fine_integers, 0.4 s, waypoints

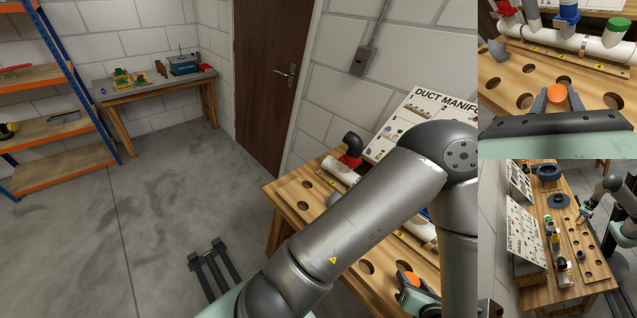R -113 -370 55, 42 -70 -57, -86 -51 0, 38. Base. Camera 2 105 645, 62 -39 -68, -54 -84 0
-11277,-37003,5452,21241,-12028,11090,3777,0,0,0

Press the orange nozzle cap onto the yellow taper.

-4999,-43388,16738,21547,-11727,11207,2776,8,2,0
